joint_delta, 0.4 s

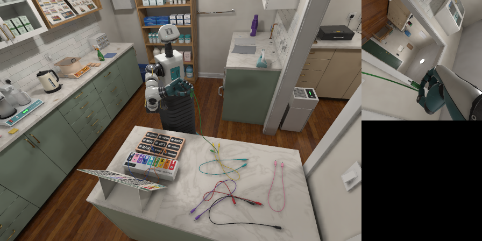R joints 65 24 90 91 -65 -115, 655 -183 1415, 91 36 18, -39 91 14, 0, tips 17 39 106, 20 53 108, 6 45 63, -11 43 56, -22 42 52. Torso joints 366. Base. Camera 1292 -550 1898, -67 30 -68, 48 87 -9

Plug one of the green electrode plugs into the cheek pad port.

R476634500540470476500t502513493i502488492m500500500r500500500l500500500 B500500500
